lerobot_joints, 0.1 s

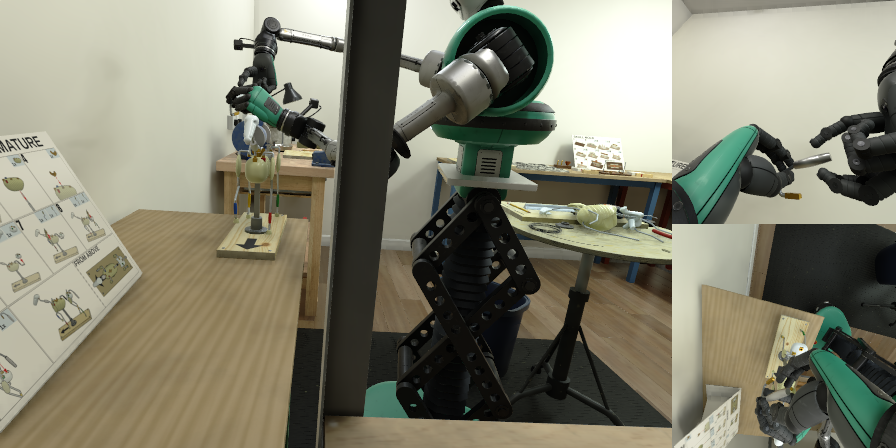R joints 106 27 -102 56 -49 79 -48, 603 -50 1215, 16 90 -40, -20 -36 -91, 29, tips 15 25 125, 24 69 126, 7 69 125, -10 41 66, -22 39 59. L joints 49 19 -69 93 121 69 -46, 608 5 1187, 94 -31 -13, -30 -57 -76, 1, tips 14 -39 125, 23 -55 125, 6 -55 126, -10 -43 56, -22 -42 51. Torso joints 369. Base. Camera 177 1103 1190, 12 -96 -26, -99 -15 7
{"right_j1.pos": 106.4, "right_j2.pos": 26.7, "right_j3.pos": -101.9, "right_j4.pos": 56.3, "right_j5.pos": -49.2, "right_j6.pos": 78.7, "right_j7.pos": -47.9, "right_grip.pos": 30, "right_thumb_x.pos": 15.0, "right_thumb_y.pos": 24.7, "right_thumb_z.pos": 124.5, "right_index_x.pos": 23.9, "right_index_y.pos": 68.7, "right_index_z.pos": 125.6, "right_middle_x.pos": 6.6, "right_middle_y.pos": 68.9, "right_middle_z.pos": 125.3, "right_ring_x.pos": -9.9, "right_ring_y.pos": 40.6, "right_ring_z.pos": 65.9, "right_little_x.pos": -21.5, "right_little_y.pos": 38.7, "right_little_z.pos": 59.3, "left_j1.pos": 49.2, "left_j2.pos": 19.4, "left_j3.pos": -68.6, "left_j4.pos": 92.6, "left_j5.pos": 120.7, "left_j6.pos": 68.8, "left_j7.pos": -45.7, "left_grip.pos": 1, "left_thumb_x.pos": 14.3, "left_thumb_y.pos": -38.5, "left_thumb_z.pos": 124.7, "left_index_x.pos": 23.1, "left_index_y.pos": -54.6, "left_index_z.pos": 125.3, "left_middle_x.pos": 6.0, "left_middle_y.pos": -55.0, "left_middle_z.pos": 125.7, "left_ring_x.pos": -10.0, "left_ring_y.pos": -42.7, "left_ring_z.pos": 56.1, "left_little_x.pos": -21.9, "left_little_y.pos": -42.1, "left_little_z.pos": 51.2, "t1.pos": 368.8, "forward.pos": 0.0, "left.pos": 0.0, "turn_left.pos": 0.0}

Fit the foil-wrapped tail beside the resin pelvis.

{"right_j1.pos": 106.5, "right_j2.pos": 27.0, "right_j3.pos": -101.8, "right_j4.pos": 56.5, "right_j5.pos": -49.2, "right_j6.pos": 78.8, "right_j7.pos": -48.0, "right_grip.pos": 31, "right_thumb_x.pos": 15.2, "right_thumb_y.pos": 24.7, "right_thumb_z.pos": 124.5, "right_index_x.pos": 23.9, "right_index_y.pos": 68.7, "right_index_z.pos": 125.5, "right_middle_x.pos": 6.6, "right_middle_y.pos": 69.2, "right_middle_z.pos": 125.2, "right_ring_x.pos": -9.9, "right_ring_y.pos": 40.6, "right_ring_z.pos": 66.4, "right_little_x.pos": -21.0, "right_little_y.pos": 38.8, "right_little_z.pos": 59.1, "left_j1.pos": 49.2, "left_j2.pos": 19.4, "left_j3.pos": -68.6, "left_j4.pos": 92.6, "left_j5.pos": 120.7, "left_j6.pos": 68.8, "left_j7.pos": -45.7, "left_grip.pos": 0, "left_thumb_x.pos": 14.9, "left_thumb_y.pos": -48.6, "left_thumb_z.pos": 121.6, "left_index_x.pos": 22.3, "left_index_y.pos": -50.8, "left_index_z.pos": 124.3, "left_middle_x.pos": 5.5, "left_middle_y.pos": -49.8, "left_middle_z.pos": 123.3, "left_ring_x.pos": -10.5, "left_ring_y.pos": -42.2, "left_ring_z.pos": 56.5, "left_little_x.pos": -21.3, "left_little_y.pos": -41.3, "left_little_z.pos": 51.9, "t1.pos": 368.8, "forward.pos": 0.0, "left.pos": 0.0, "turn_left.pos": 0.0}
